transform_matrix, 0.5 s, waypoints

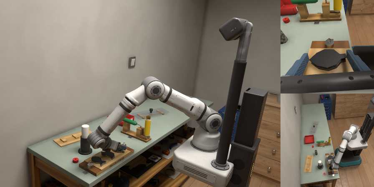R 460 303 855, 8 -85 -52, -100 -9 0, 90. Base. Camera -323 1311 1564, 52 -80 -29, -82 -56 8
matrix: 0.045 -0.996 0.081 0.460 -0.520 -0.093 -0.849 0.303 0.853 -0.003 -0.522 0.855; gripper: 0.090
base: 0.000 0.000 0.000

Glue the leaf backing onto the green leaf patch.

matrix: 0.051 -0.996 0.077 0.459 -0.528 -0.092 -0.844 0.303 0.847 0.003 -0.531 0.846; gripper: 0.088
